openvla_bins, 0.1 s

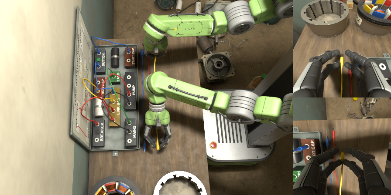R 37 -198 1333, 1 20 98, 100 -4 -1, 13, tips 18 -14 147, 18 14 147, -18 9 146, -18 -8 146. L 44 177 1228, 3 90 43, -100 3 1, 12, tips 18 14 147, 18 -14 147, -18 -14 146, -18 14 146. Base. Camera 1274, -2 -33 -94

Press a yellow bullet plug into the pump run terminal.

128 128 128 128 128 128 26 128 128 128 128 128 128 128 128 128 128 128 128 129 129 134 128 128 128 26 128 128 128 128 128 128 128 128 128 128 128 128 128 128 128
